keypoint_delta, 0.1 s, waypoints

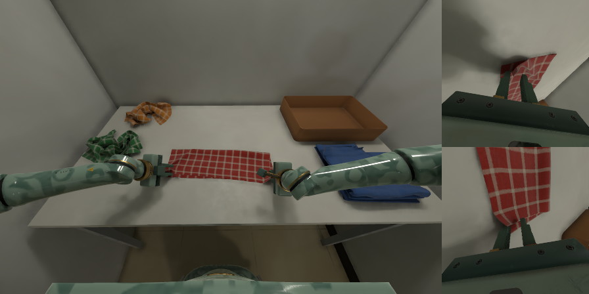R 210 530 308, -2 81 58, 4 -58 81, 22. L -215 527 333, 34 80 50, 4 -55 84, 22. Base. Head 0 49. Camera 554, 0 75 66, 100 0 0

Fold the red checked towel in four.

R508494478499501500499501500 L490494480500501499501501499 B500500500 E501500
